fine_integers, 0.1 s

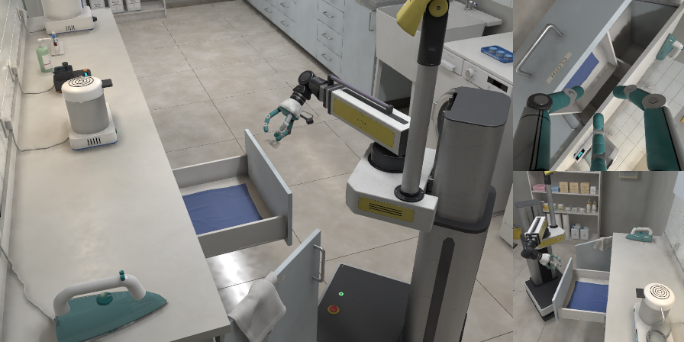R 524 -78 954, 29 74 -61, 29 54 79, 50, tips 0 -33 146, 29 16 146, -28 16 147. Camera -251 1560 1963, 39 -74 -55, -90 -44 -3
52351,-7774,95360,6002,26433,13144,4977,0,-3307,14645,2870,1640,14632,-2826,1612,14666

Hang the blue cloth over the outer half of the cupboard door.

53864,-5178,93149,4216,27812,11808,5031,0,-3350,14639,2892,1662,14627,-2856,1618,14661
